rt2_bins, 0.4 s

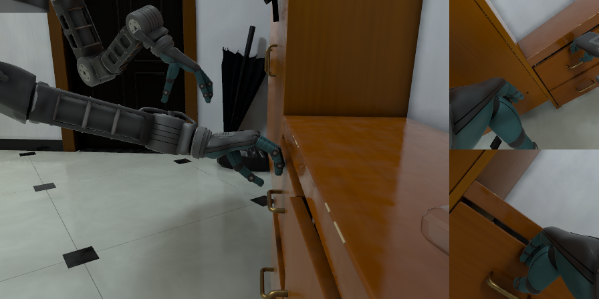R 649 -238 402, 64 -4 -77, 77 -7 64, 31, tips 15 24 125, 21 70 125, 4 70 126, -13 70 121. L 459 24 529, 0 0 -100, -100 0 0, 96, tips 15 12 123, 21 -106 124, 4 -106 125, -13 -107 122. Camera 557 -902 625, 1 97 -25, 100 -1 0

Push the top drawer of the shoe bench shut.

0 136 127 128 128 128 128 168 128 128 128 128 128 128 128 128 128 128 128 128 128 128 128 128 128 128 0 128 128 128 128 128 128 128 128 128 128 128 128
